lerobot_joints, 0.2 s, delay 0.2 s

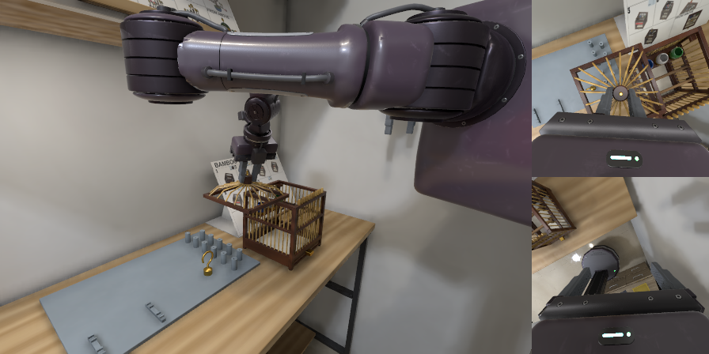R joints -17 139 24 111 -68 42 137, 440 -312 413, 0 0 -100, 0 -100 0, 110. L joints 91 60 -87 116 -78 -17 139, 517 225 287, 41 -4 -91, -9 -100 0, 27. Torso joints 829. Base. Camera -112 544 487, 83 -50 -27, -51 -86 4
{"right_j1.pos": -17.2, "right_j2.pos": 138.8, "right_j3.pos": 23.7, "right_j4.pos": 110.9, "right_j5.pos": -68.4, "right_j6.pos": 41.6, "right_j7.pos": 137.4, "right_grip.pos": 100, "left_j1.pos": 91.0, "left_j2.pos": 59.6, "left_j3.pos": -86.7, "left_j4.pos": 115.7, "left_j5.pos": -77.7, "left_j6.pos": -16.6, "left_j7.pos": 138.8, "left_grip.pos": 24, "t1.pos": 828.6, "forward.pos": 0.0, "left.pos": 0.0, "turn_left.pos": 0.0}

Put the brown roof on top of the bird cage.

{"right_j1.pos": -17.3, "right_j2.pos": 138.6, "right_j3.pos": 23.7, "right_j4.pos": 111.1, "right_j5.pos": -68.3, "right_j6.pos": 41.4, "right_j7.pos": 137.5, "right_grip.pos": 100, "left_j1.pos": 101.5, "left_j2.pos": 39.7, "left_j3.pos": -99.6, "left_j4.pos": 108.3, "left_j5.pos": -74.0, "left_j6.pos": -14.0, "left_j7.pos": 152.8, "left_grip.pos": 0, "t1.pos": 830.1, "forward.pos": 0.0, "left.pos": 0.1, "turn_left.pos": 0.0}
